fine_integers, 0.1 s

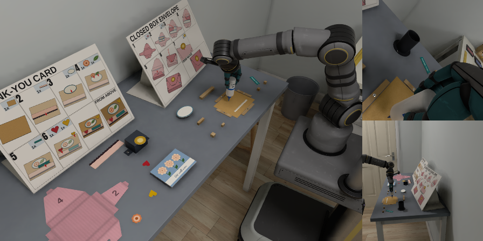R 436 25 98, 0 0 -100, -13 -99 0, 24, tips 13 20 104, 18 57 105, 3 57 105. Base. Camera 125 897 765, 38 -62 -69, -85 -52 0
43593,2480,9781,31351,-1989,-27,2424,1338,1979,10429,1819,5655,10498,303,5673,10469,0,0,0

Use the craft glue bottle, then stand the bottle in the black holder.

43730,2296,9154,31344,-1962,12,947,1382,2653,10313,1795,5283,10409,318,5399,10367,-1,-20,0
